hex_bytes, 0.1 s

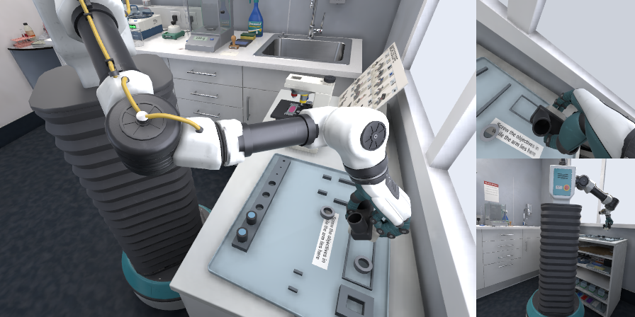R 250 427 298, -13 99 6, 89 15 -43, 48, tips 14 16 124, 24 79 126, 6 79 126, -10 43 56, -22 41 51. Base. Camera 1382, -2 65 76, 100 3 0

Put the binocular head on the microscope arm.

9417B377B800800800A5E800800800800800800800800800800800800800800800800800800
